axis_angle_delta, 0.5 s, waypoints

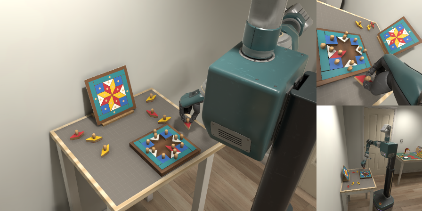R 330 -228 82, 0 0 -100, 86 51 0, 2, tips 15 34 124, 16 58 126, 6 44 68, -10 40 60, -21 40 54. Camera -164 673 923, 46 -65 -61, -80 -60 3

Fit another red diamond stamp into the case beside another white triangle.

position: 0.9 9.5 0.4; rotation: 0.01 -0.01 -1.00 20.0; gripper: 0.0; thumb: 0.0 0.8 -0.2; index: 0.1 -0.8 -0.2; middle: 0.0 0.1 -0.3; ring: 0.0 0.1 -0.2; little: 0.0 0.1 -0.2
